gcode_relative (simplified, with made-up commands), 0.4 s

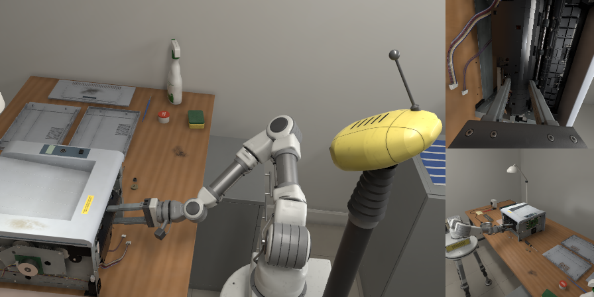R 501 -187 126, 98 0 -21, 21 -1 98, 39. Camera 206 837 1180, 0 -80 -60, -99 -6 8

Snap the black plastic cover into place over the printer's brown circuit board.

G91 G1 X5.8 Y0.3 Z0.1 A0.0 B0.0 C-0.3 S28.7
